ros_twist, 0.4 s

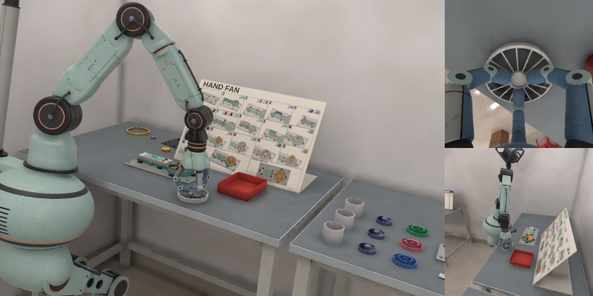R 162 -387 16, 0 0 -100, 33 -94 0, 24, tips 0 -20 132, 17 10 132, -17 9 132. Base. Camera -1097 -1137 646, 84 44 -30, 49 -87 9

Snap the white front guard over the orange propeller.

twist: {linear: {x: 0.000, y: 0.000, z: 0.015}, angular: {x: 0.00, y: 0.00, z: 0.00}}
gripper: {position: 0.009}
thumb: {thumb_x: 0.000, thumb_y: 0.000, thumb_z: 0.000}
index: {index_x: 0.000, index_y: 0.000, index_z: 0.000}
middle: {middle_x: 0.000, middle_y: 0.000, middle_z: 0.000}
cmd_vel: {linear: {x: 0.000, y: 0.000}, angular: {z: 0.000}}
